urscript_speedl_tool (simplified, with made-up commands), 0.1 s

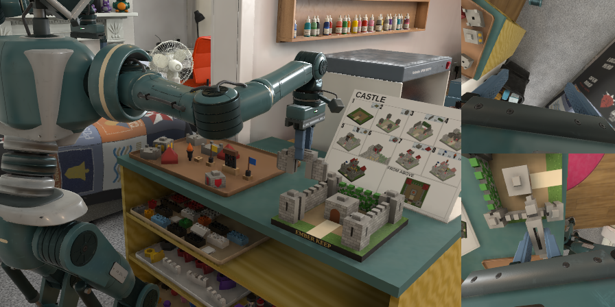R 181 351 1019, 0 100 0, -61 0 -80, 24. L -493 220 1604, 0 100 0, -93 0 38, 110. Base. Camera 1322, 1 33 94, 100 -2 0

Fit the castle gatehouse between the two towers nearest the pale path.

right: speedl(in_tool([0.193, 0.108, 0.006, 0.02, -0.06, 0.22]), a=5)
right: rq_move(216)
left: speedl(in_tool([0.000, 0.000, 0.000, 0.00, 0.00, 0.00]), a=5)
left: rq_move(0)
set_base([0.000, 0.000, 0.00])
